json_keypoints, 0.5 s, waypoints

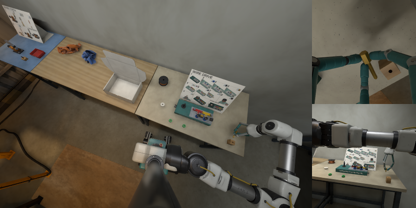R 309 -599 93, 3 5 -100, -98 -22 -4, 12, tips 0 -11 197, 16 8 199, -7 5 197. Base. Camera 88 -1 957, 35 8 -93, 21 -98 -1
{"arm": {"points": [305.5, -605.9, 213.2, 324.1, -596.0, 94.0, 293.1, -602.8, 92.9], "thumb": [0.0, -10.7, 197.3], "index": [15.5, 7.7, 199.3], "middle": [-7.1, 5.4, 197.2]}, "base": [0.0, 0.0, 0.000]}

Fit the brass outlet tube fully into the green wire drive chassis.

{"arm": {"points": [360.9, -523.4, 210.7, 370.0, -521.9, 90.7, 356.2, -507.4, 91.5], "thumb": [1.0, -3.9, 195.2], "index": [-3.0, -4.9, 191.3], "middle": [-1.1, 7.4, 196.2]}, "base": [0.1, -0.1, 0.000]}
